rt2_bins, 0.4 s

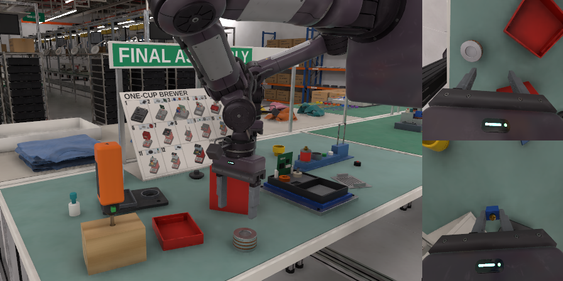R 593 -78 49, 0 0 -100, -91 42 0, 29. L 246 301 58, 0 0 -100, 98 18 0, 73. Base. Camera -271 778 374, 77 -60 -23, -61 -79 1

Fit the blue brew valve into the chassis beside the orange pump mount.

0 78 145 159 127 128 216 212 128 128 128 128 128 128 87 128 128 128
